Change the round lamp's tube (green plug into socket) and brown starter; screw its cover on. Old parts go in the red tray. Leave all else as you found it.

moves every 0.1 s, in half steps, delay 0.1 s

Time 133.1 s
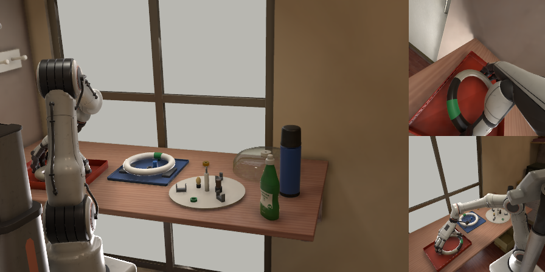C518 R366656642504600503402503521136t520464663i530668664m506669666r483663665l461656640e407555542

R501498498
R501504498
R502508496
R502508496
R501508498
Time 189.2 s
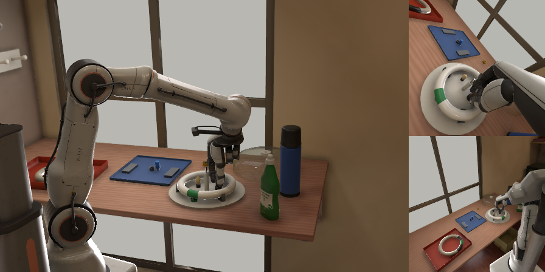C518 R508649599500600500486500599010t520550677i535583679m508580678r486561579l468560572e426553526

R496498498498572499500t501496500i499505500m500505500r499499502l501500502
R496498498499564497500t501497500i499503500m500505500r500495505l502497505
R496500498499558497500t501499500i499501500m501504500r500497508l502497508
R499500497499552497500m501501500r500499505l501498505
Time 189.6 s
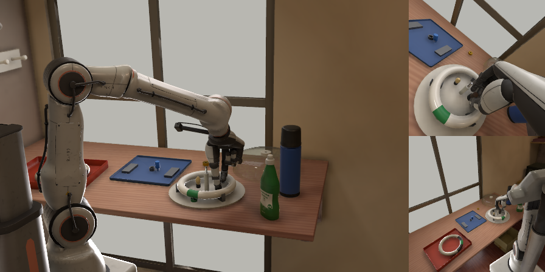C518 R507649599499600500535501594018t521547677i534586678m508585678r486558583l469557576e414551521

R501500498499546497500r500500503
R500498500499542497500r500500503l500500502
R498498499499540497500
R498498499499540497500i500499500r500500503l501500502
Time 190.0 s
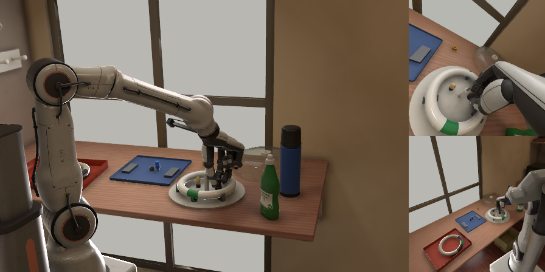C518 R507649599499600500564501577017t521547676i534586678m509586678r486557589l469556580e408551517

R500498500499540497500r500500503l501500502
R500498500497538497500r500500503l500500502
R500500500496538498500r500500503l500500502
R500498500498538499500l500499502
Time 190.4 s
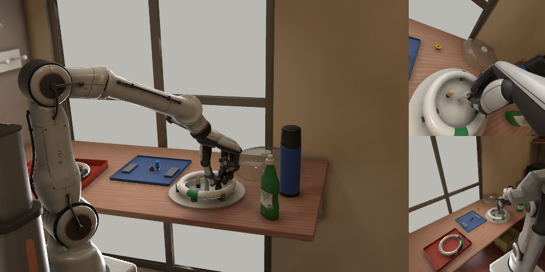C518 R507649600499600500584501554017t521547676i534585678m509586678r486557593l469556583e406551516

R502498501499526497500l501499501
Ri500500499
hold
hold
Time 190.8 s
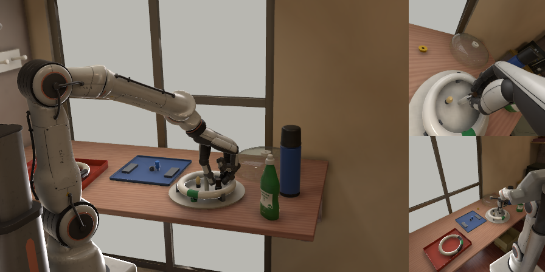C518 R507649600500600500591500541017t521547676i534585678m509586678r486557594l470555584e407551516

Rt500501500i500500501m500499500
Rt500505500i500497500m500495500
R501498498500498500500i500496500
Rt500504500i500495500m500495500
R500500500500498500500t500499500i499500500m500495500
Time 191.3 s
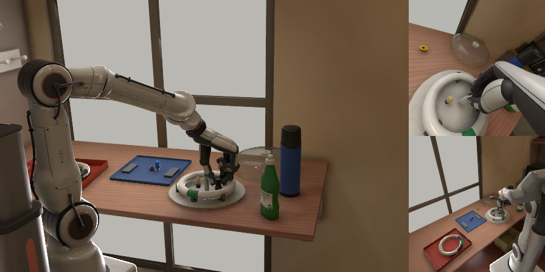C518 R507649600500600500591500542011t522550677i534584678m509581678r486557594l470555584e407551516

R498500499500496500500i500500499m500495500
R498500499500482500500t500504499i500496499m500499500
R499500497501468503500t501512496i499492498m499496497r500500497l500500498
R499500497501462503500t501519494i498489497m499493496r500500496l501500496
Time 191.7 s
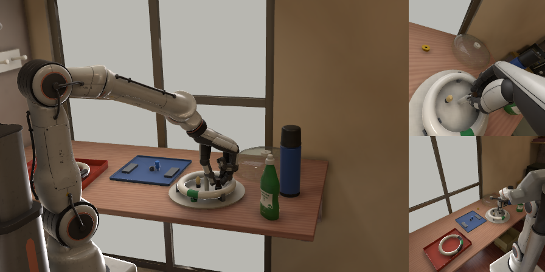C518 R507649600500600499586501550009t522550677i534583678m509579678r486557594l470555584e406551516

R498500499502460501500t501520493i497488496m499491495r500500496
R498500499502460501500t501519494r500500496l501501496
R499498497502460501500t502518494m500492496r500500496l501501496
R499498497502460501500i498488496r500500496
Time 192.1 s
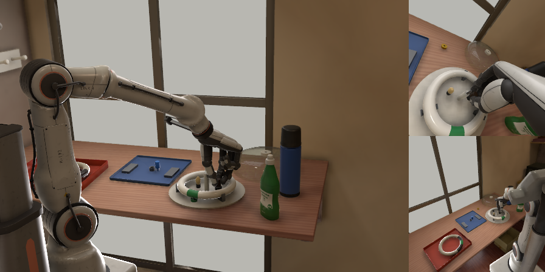C518 R507649599500600499568501573006t521553676i534582678m508578677r486557588l470556579e408551517

R498498499502460501500r500501496l500501497
R498498499501458503500r499501496l500501497
R498498499503450503500
R498498499503442503500r499501497l500501497
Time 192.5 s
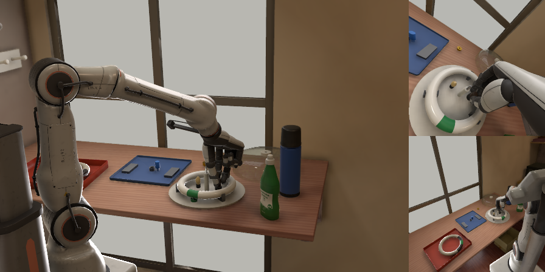C518 R507649599501600499542501591006t521553676i534582678m509578677r486558583l470558575e414551521

R498496499501436503500
R498496499501428503500
R500496500501430503500m499493497r500502498l500501499
R501496498501458503500
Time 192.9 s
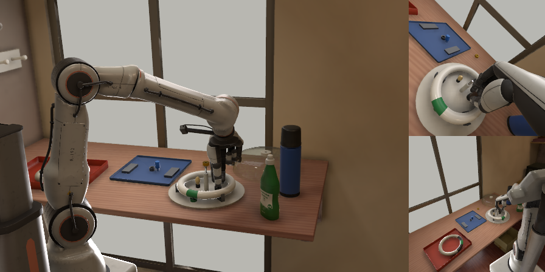C518 R508649599501600500493500600006t521553676i534582678m509578677r486558581l469558573e427553527

R499496497501486503500
hold
R498496499
R498498499500500500500
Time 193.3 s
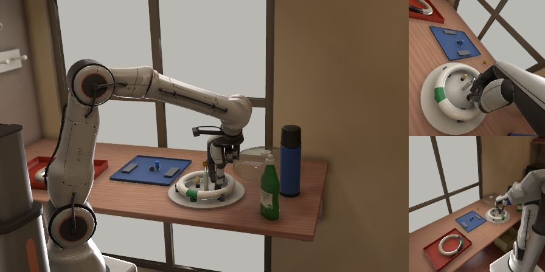C518 R508649599500600500480500598006t521553676i534582678m508578677r486560580l469559572e430554527

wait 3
Rt501513496i498490497m500495498r500501499
R498496499500502500500t500505499i499497499m500498499r500501500
Rt500499500i500501500m500501500r500499500
R496496498500508500500t500499500i500501500m500501500r500499500
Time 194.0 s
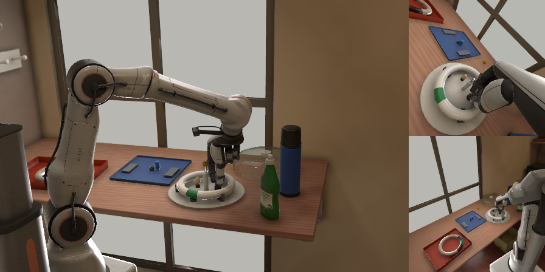C518 R508649599500600500481500598008t521552676i534583679m508579678r486560580l469559572e429554527

R496498498498536499500t500498500i500502500m500502500
R496498500498564499500t500498500i500502500m500502500
R496498498499570497500t501498500i500503500m500503500
R496498498499564497500i500502500
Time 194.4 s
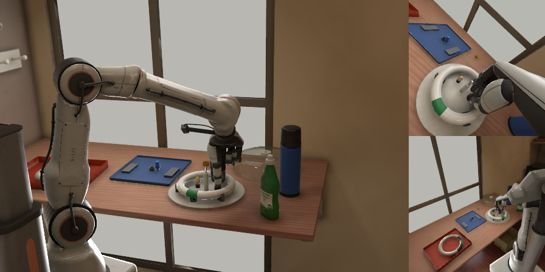C518 R507649599499600499519501598013t521549677i534586679m508582678r486559580l469559572e419552523

R496498498499558497500m500502499
R498500499499552497500m500500499
R498500499499546497500
R498500499499542497500i500499500m500501501r500499502l500499502
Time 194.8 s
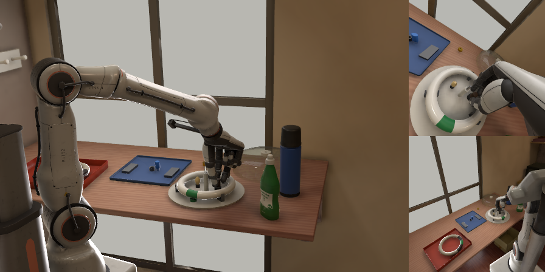C518 R507649599498600500555501583015t522549676i534587679m508583677r486559580l469559572e410551519

R500498500499540497500m500502501r500499506l501498505
R500498500499540497500r500499505l500498504
R500498500499540497500i499499499r500499509l502496505
R498500499497538497500t500499500l501498506
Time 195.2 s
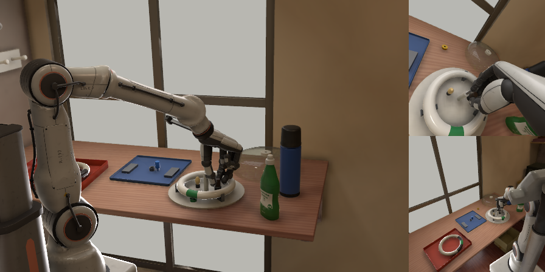C518 R507649600499600500578501563015t522548676i534586678m508585678r486558586l469556577e406551516

R500500500496538498500r500499506
R500498500498538499500l500501504
R503498499499526497500m500501500r500500502
Rl500500502
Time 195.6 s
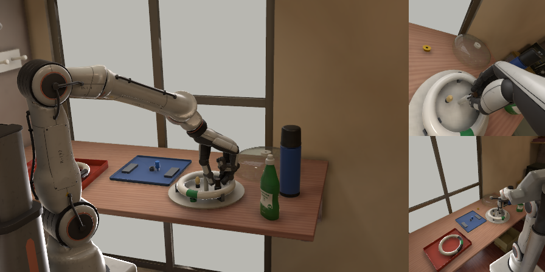C518 R507649600499600500591501541016t522548676i533585678m508585678r486557593l470556583e406551516

hold
hold
Rt500505500i500496500m500495500
hold
R498498499500498500500t500501500i500496500m500495500
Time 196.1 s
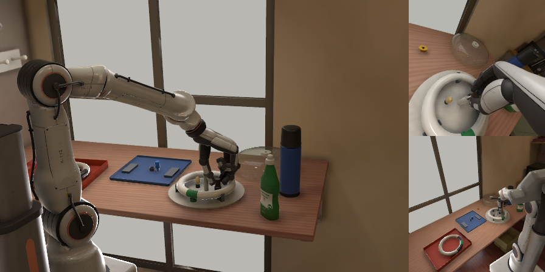C518 R507649600500600500591500541013t522549677i533583678m509583678r486557593l469555584e407551516

Rt500499500i500501500m500495500
R500500500500498500500m500495500
R500500500500496500500m500495500
R498500499500482500500t500504499i500498500m500499499
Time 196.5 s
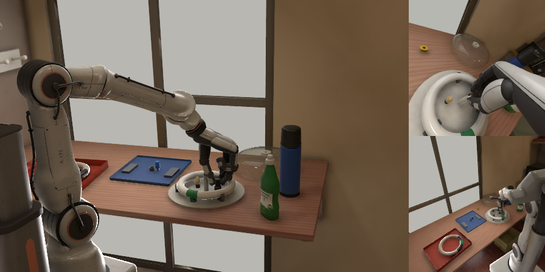C518 R507649600500600500590500543011t521548677i534584678m509577678r486557593l469555584e406551516

R498500499501468503500t501509498i499495499m500498498r500500497l501501498
R499500497501462503500t501512497i499494498m500496497r500500496l501501496
R500498500502460501500t501512496i499493497m500494497r500500496
R500498500502460501500t500513496i499492497m500493497r500500496l501501496
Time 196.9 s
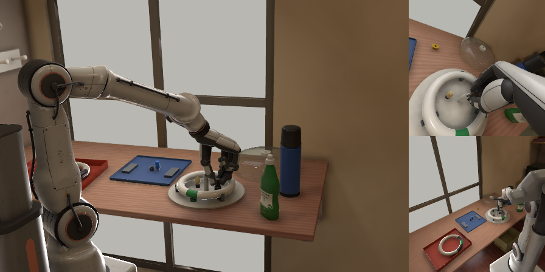C518 R507649600499600499578501562007t522552676i534583678m509577678r486557590l470556581e407551516

R498498499502460501500t501515495i498491497r499500496l501501497
R498498499502460501500t501517494i498490497m499492496r499501496l501501497
R498498499502460501500t501518494m499491496r500501496l500501497
R498496499502456501500r500501496l500501497
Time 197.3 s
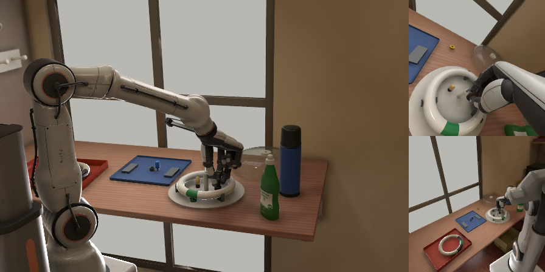C518 R507649599500600499556501583006t522552676i534583678m508577677r486558585l470557577e410551519

R498496499504448502500r500501496l500501497
R500496500504444502500l500501497
R500496500501436503500r499502498
R500496500501426503500
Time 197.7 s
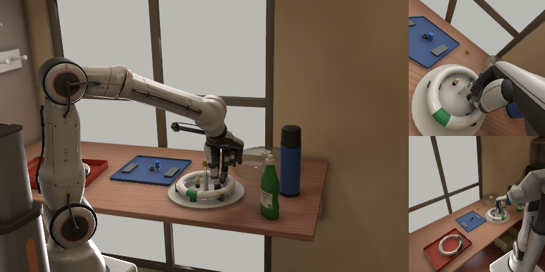C518 R507649599501600500520500598006t522552676i534582678m508576677r486559581l469559573e420552523

R501494498501430503500
R501494498501458503500m500492496r500502499l500500499
hold
hold
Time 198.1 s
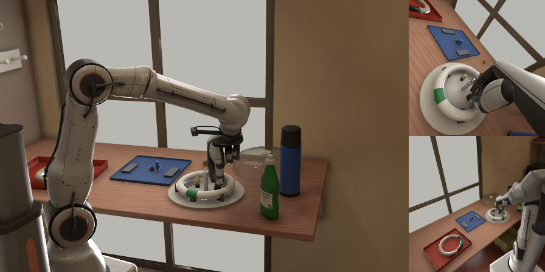C518 R507649600500600500480500598006t522552676i534582678m509576678r486561580l469559572e429554527

R498498499500500500500
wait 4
Rt500509497i499495498m500496498
R496496498500502500500t500499500i500499500m500499500
Ri500501500m500501500
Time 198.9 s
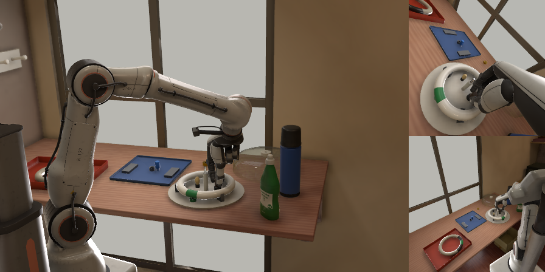C518 R507649600500600500481500598007t522551676i534583678m509577678r486561580l469559572e429554527

R496496498500508500500t500499500i500502500m500502500
R496498498500536500500t500499500i500502500
R496498500498564499500t500498500i500503500m500503500
R496498500498570499500t500497500i500502500m500503500
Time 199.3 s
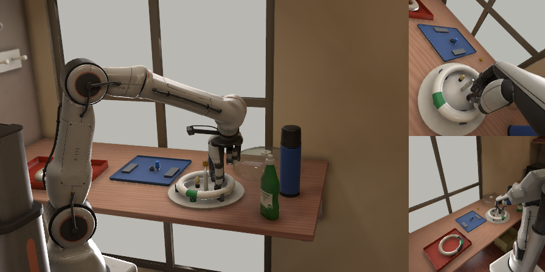C518 R507649600499600500506500600012t522549676i534586678m509579678r486561580l469559572e422552524

R496498498499564497500i499500500
R496500498499560497500t500499500i500499500
R496500498499552497500t500501500
R498500499499546497500
